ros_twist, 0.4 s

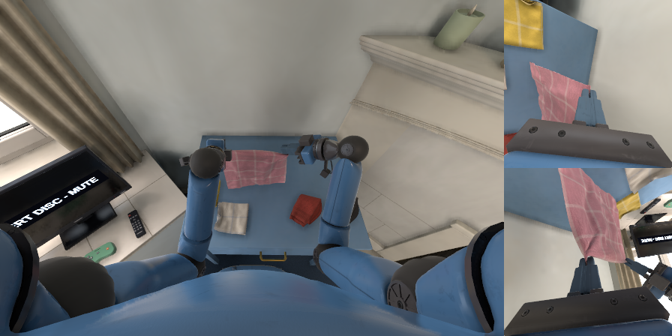R 526 -120 473, 47 68 -56, -82 57 0, 2. L 521 108 471, 73 -1 -68, 68 -3 73, 2. Base. Head 0 56. Camera 101 0 987, 56 0 -83, 0 -100 0

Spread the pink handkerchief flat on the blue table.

right_twist: {linear: {x: 0.001, y: 0.000, z: 0.008}, angular: {x: 0.02, y: -0.02, z: 0.00}}
right_gripper: {position: 0.000}
left_twist: {linear: {x: -0.001, y: 0.002, z: 0.013}, angular: {x: -0.02, y: -0.05, z: 0.06}}
left_gripper: {position: 0.000}
cmd_vel: {linear: {x: 0.000, y: 0.000}, angular: {z: 0.000}}
head: {pan: 0.00, tilt: 0.00}
